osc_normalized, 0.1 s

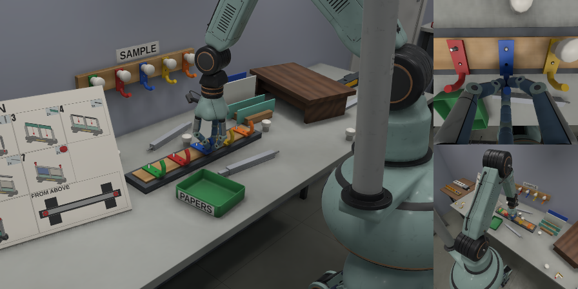R 417 86 63, -2 0 -100, -51 -86 1, 6, tips 0 -9 146, 11 6 146, -10 6 146. Base. Camera -363 905 662, 60 -65 -47, -72 -69 4

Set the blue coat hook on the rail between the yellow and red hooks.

[0.002, 0.000, -0.004, 0.000, 0.000, 0.000, 1.00, 0.000, 0.000, 0.000, 0.000, 0.000, 0.000, 0.000, 0.000, 0.000, 0.000, 0.000, 0.000]
